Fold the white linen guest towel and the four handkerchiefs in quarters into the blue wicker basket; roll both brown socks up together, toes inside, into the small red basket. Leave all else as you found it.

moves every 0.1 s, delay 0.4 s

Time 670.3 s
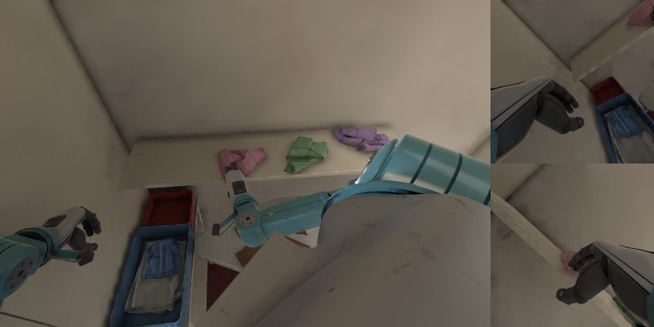C546 R493635360486575565484434573053t515513624i521580625m504581625e573593317 L418617304499599511533510406021t515471624i521435625m504435625e410588206 E451546

R500501496
R500501497
Rm500496499
hold
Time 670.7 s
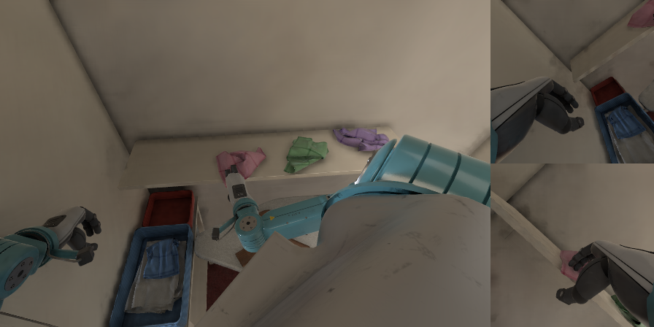C546 R493636357486575564484434573053t515513624i521580625m504581626e574593316 L418617304499599511533510406021t515471624i521435625m504435625e410588206 E451546

Rm499495499
hold
R500501500t500498500i500503500m499499499
R500500500t500495500i500505500m500502499
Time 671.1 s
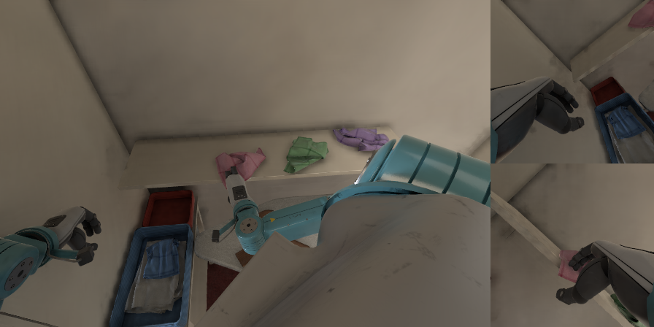C546 R493636356486575564484434574053t515513624i521580625m505581626e574594315 L418617304499599511533510406021t515471624i521435625m504435625e410588206 E451546

R500498500m500503499
R500497500501499500500m500503500
R500497500503498501500m500503500
R498499500506497502500
R497502500507496502500
R496504500508495502500
R495504501508495502500
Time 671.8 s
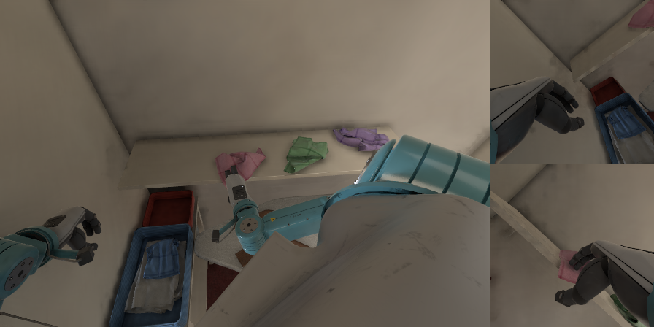C546 R493635355486575564484434574060t515509624i521585625m504583625e574593315 L418617304499599511533510406021t515471624i521435625m504435625e410588206 E451546

R495503502508495502500
R497503502507495502500
R498501503505497502500
R499500506503498501500
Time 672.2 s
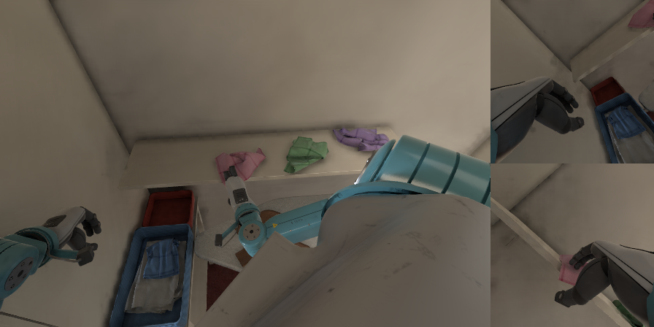C546 R492635355480568571482427565062t515508624i521585625m504585625e574594314 L418617304499599511533510406021t515471624i521435625m504435625e410588206 E451546

R499500509
R500500512
R500500513
R499499511
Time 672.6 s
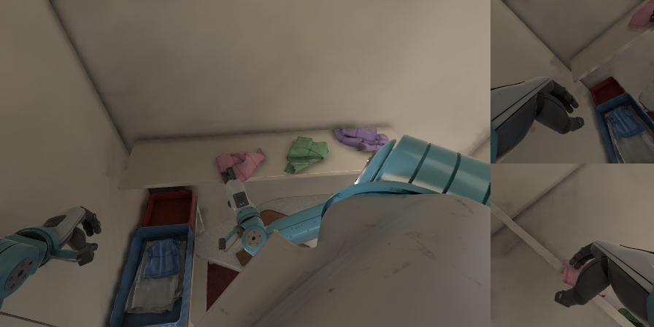C546 R490636357473560576480420556062t515508624i521585625m504585625e573595314 L418617304499599511533510406021t515471624i521435625m504435625e410588206 E451546

R499498507
R500496503
R500492500
R500489499
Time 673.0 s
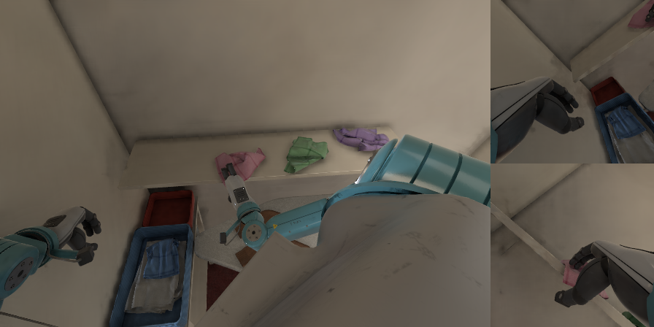C546 R490636361472559576480419555062t515508624i521585625m504585625e573594316 L418617304499599511533510406021t515471624i521435625m504435625e410588206 E451546

R500488500501500500500
R500489500e502494506
R500491500
R500492499
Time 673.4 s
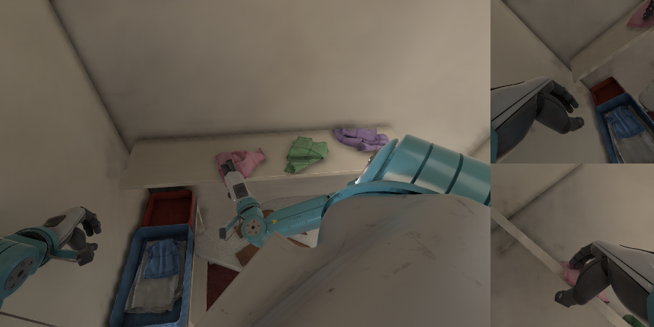C546 R490634363472559576480419555062t515508624i521585625m504585625e573593317 L418617304499599511533510406021t515471624i521435625m504435625e410588206 E451546

R500494499
R500496499
hold
hold
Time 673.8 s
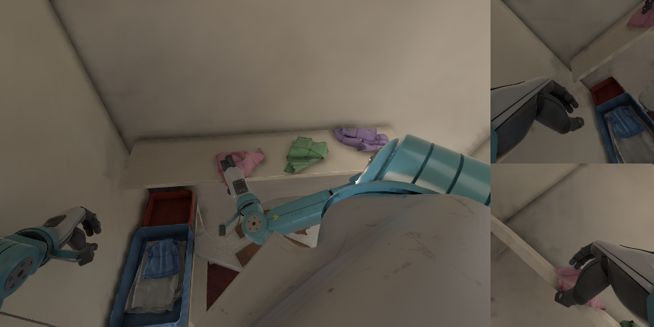C546 R490629363472558576480419555062t515508624i521585625m504585625e574590319 L418617304499599511533510406021t515471624i521435625m504435625e410588206 E451546

hold
R501500499t500506500i500494500m500495500
R501501499
R500502498t500506500
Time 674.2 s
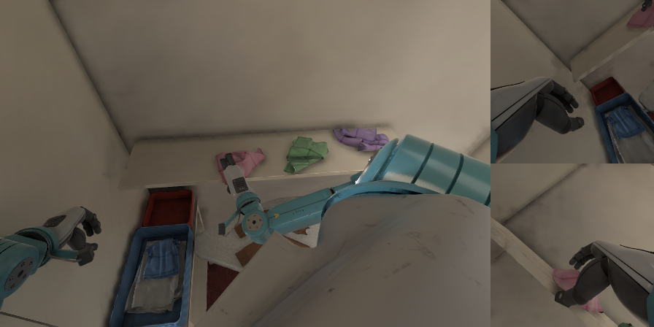C546 R490627363472558576480419555062t515508624i521585625m504585625e575590319 L418617304499599511533510406021t515471624i521435625m504435625e410588206 E451546

R500502498t500505500i500495500m500496500
R501502499t500504500i500495500m500496500
R501502499t500504500i500495500m500496500
R500501498t500504500i500495500m500496500
R500501498t500504500i500495500m500496500
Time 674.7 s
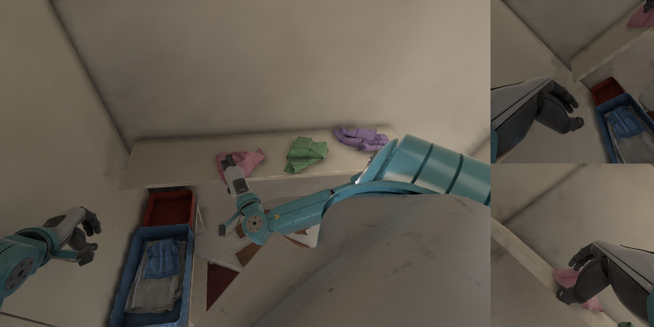C546 R490628362472558576480419555051t515514624i521580625m504581625e575590319 L418617304499599511533510406021t515471624i521435625m504435625e410588206 E451546

R500502498i500495500m500496500
R501502499t500503500i500496500m500496500
R501502499t500503500i500496500m500496500
Rt500504500i500496500m500496500
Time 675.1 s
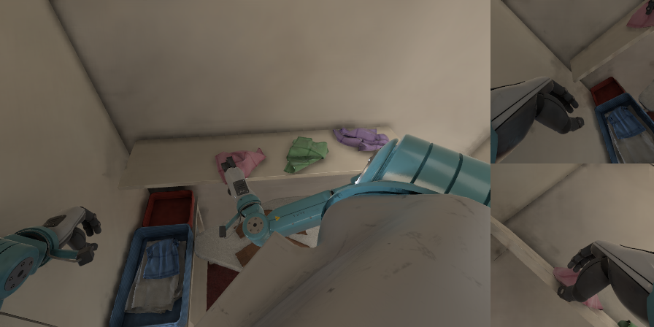C546 R490628361472558576480419555041t515518624i521573625m504576625e575590318 L418617304499599511533510406021t515471624i521435625m504435625e410588206 E451546

R500501498i500496500m500496500
R501502498t500504500i500495500m500496500
R501502498500500501500t500504500i500495500m500496500
Rt500504500i500495500m500496500
